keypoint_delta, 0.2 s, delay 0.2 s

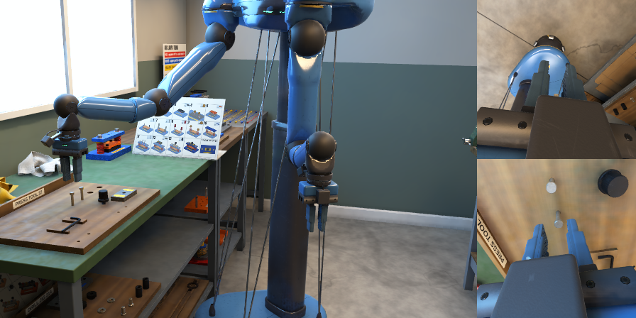R -512 417 1381, 0 100 1, 97 0 -23, 28. L 220 477 1163, 0 100 -1, -98 0 -18, 21. Base. Camera 1376, 0 24 97, 100 -2 0

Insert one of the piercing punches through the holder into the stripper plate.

R501522489500500499500500499 L500500500 B500500500
